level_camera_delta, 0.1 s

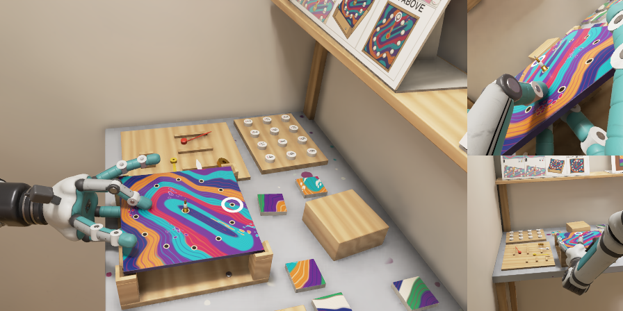R -116 445 452, 100 -4 -3, 4 100 1, 2, tips 0 -9 144, 90 -29 145, 5 7 145, -6 7 144, -89 -29 145. Base. Camera 510, 3 59 80, 100 -5 0

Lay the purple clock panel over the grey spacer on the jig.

R500503500501500504505t501524481i500500500m487488490r512485487l499500500
